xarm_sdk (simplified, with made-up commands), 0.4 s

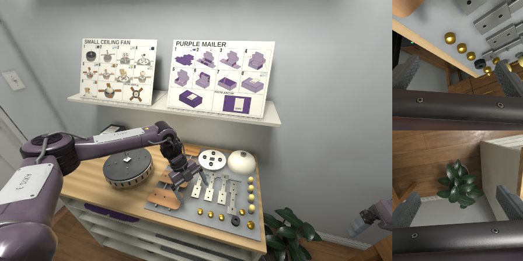R 434 -359 1055, 0 0 -100, 0 100 0, 110. L 488 154 935, -14 -48 -87, 79 -59 20, 110. Base. Head 19 34. Camera 140 27 1492, 78 26 -56, 32 -95 0
right.set_servo_cartesian([434.2, -358.9, 1054.7, -179.9, -0.1, -180.0])
right.set_gripper_position(850)
left.set_servo_cartesian([488.4, 154.5, 935.1, 167.0, 27.4, 47.2])
left.set_gripper_position(850)
base.move(0.0, 0.0, 0.0)
head.move(18.6, 34.2)

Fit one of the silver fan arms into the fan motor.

right.set_servo_cartesian([434.1, -359.0, 1054.6, -179.9, -0.1, -180.0])
left.set_servo_cartesian([515.1, 145.1, 926.4, 169.9, 10.8, 21.8])
